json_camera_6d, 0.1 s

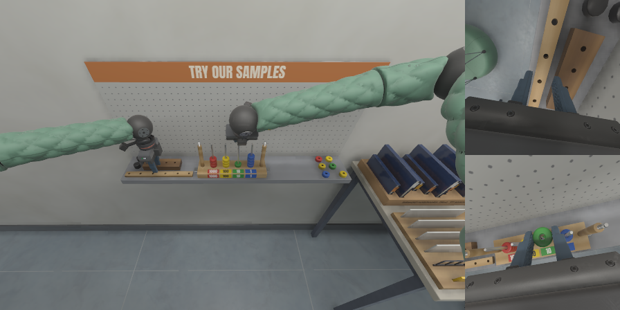R 33 -63 761, 0 18 98, 100 0 0, 31. L -332 50 824, 0 72 70, 0 -70 72, 34. Base. Head 0 44. Camera 672, 0 -72 -70
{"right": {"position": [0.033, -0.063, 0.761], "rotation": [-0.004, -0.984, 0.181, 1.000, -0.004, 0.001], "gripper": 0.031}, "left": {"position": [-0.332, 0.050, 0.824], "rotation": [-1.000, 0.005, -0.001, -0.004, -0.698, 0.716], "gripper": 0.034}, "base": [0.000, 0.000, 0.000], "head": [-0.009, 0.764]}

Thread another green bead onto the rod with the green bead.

{"right": {"position": [0.026, -0.061, 0.762], "rotation": [-0.002, -0.984, 0.179, 1.000, -0.002, 0.005], "gripper": 0.023}, "left": {"position": [-0.331, 0.050, 0.824], "rotation": [-1.000, 0.005, -0.001, -0.004, -0.698, 0.716], "gripper": 0.034}, "base": [0.000, 0.000, 0.000], "head": [-0.007, 0.763]}
